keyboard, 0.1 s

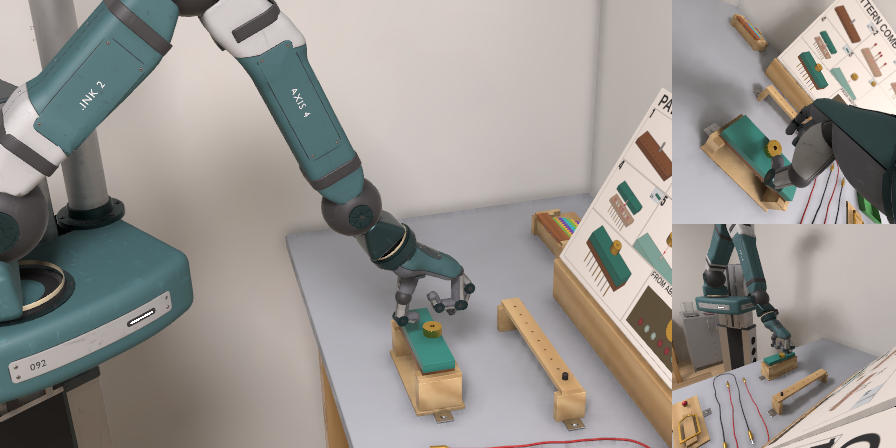R 89 739 1177, 0 100 0, 95 0 32, 25, tips 16 20 106, 16 75 108, 6 44 74. Base. Camera 837, -3 44 90, 100 6 0

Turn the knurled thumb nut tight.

> d4 r16 s8 e1 x1
